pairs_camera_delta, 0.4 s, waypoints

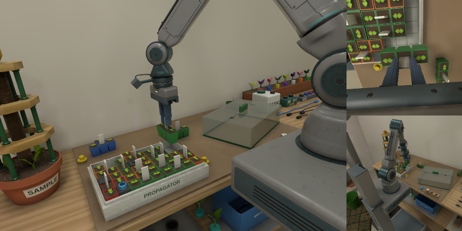R -24 17 748, 8 93 35, -50 -27 82, 19. Camera 1206, -7 -94 -34

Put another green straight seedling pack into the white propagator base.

position x=-5 y=+21 z=-7 rotation rx=-0.1 ry=+0.5 rz=+0.2 grip=-2
